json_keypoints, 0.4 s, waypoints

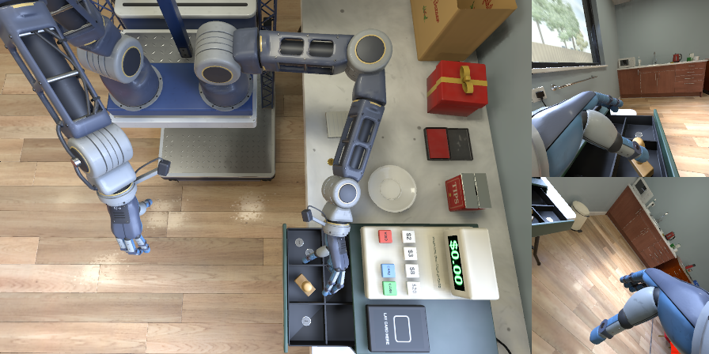R 633 3 299, 0 0 -100, 100 0 0, 81, tips 13 -10 103, 18 89 104, 3 90 105, -11 90 102. L 739 383 161, 58 -52 -63, -80 -52 -31, 76, tips 13 6 105, 20 -84 106, 5 -83 105, -8 -34 55. Camera 694 261 974, -24 -1 -97, 0 100 -1
{"right": {"points": [632.8, 2.7, 419.5, 582.4, 2.7, 299.6, 683.0, 2.6, 299.4], "thumb": [12.5, -10.3, 103.3], "index": [17.8, 89.0, 104.3], "middle": [3.3, 89.6, 105.3], "ring": [-10.6, 89.9, 102.2]}, "left": {"points": [669.6, 445.1, 236.6, 700.5, 357.9, 146.2, 777.6, 407.8, 175.9], "thumb": [12.5, 5.5, 104.5], "index": [20.3, -83.6, 105.9], "middle": [5.1, -83.5, 105.3], "ring": [-8.4, -34.0, 55.0]}}

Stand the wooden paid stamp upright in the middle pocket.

{"right": {"points": [633.2, 2.7, 419.3, 582.8, 2.7, 299.3, 683.4, 2.7, 299.2]}, "left": {"points": [664.5, 448.2, 276.4, 693.6, 359.8, 185.5, 774.0, 411.7, 216.3], "thumb": [12.6, 10.9, 103.6], "index": [20.3, -88.6, 104.5], "middle": [5.1, -89.8, 105.3], "ring": [-8.4, -34.0, 55.1]}}
